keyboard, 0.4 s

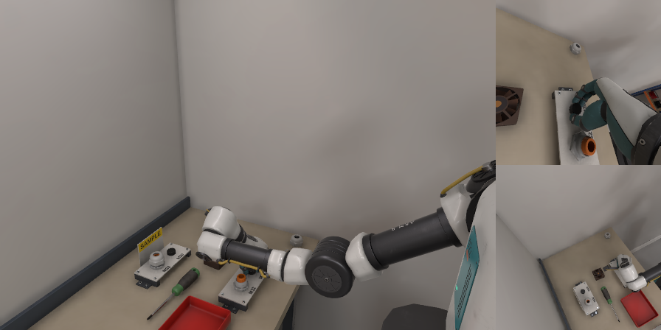R 15 654 827, 0 100 0, 86 0 51, 20, tips 15 29 124, 24 64 125, 7 64 125, -10 43 56, -22 42 51. Base. Camera 693, 0 37 93, 100 -1 0

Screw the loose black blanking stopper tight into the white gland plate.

> e14 x2 thumb -3 -17 4 index 2 8 2 middle 0 9 3
